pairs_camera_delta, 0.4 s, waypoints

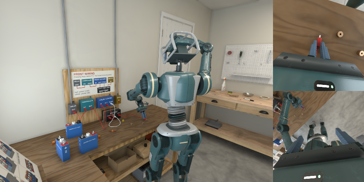R 324 -282 1334, -3 97 22, 97 -3 26, 110. L 86 286 1551, 28 95 -16, -75 12 -65, 13. Base. Camera 654, 3 -97 -22

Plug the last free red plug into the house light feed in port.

R: position x=+0 y=+0 z=+0 | L: position x=-38 y=-37 z=+7 rotation rx=+0.8 ry=-24.0 rz=-5.3 grip=-13 | base forward=+0 left=+0 turn_left=+0.0
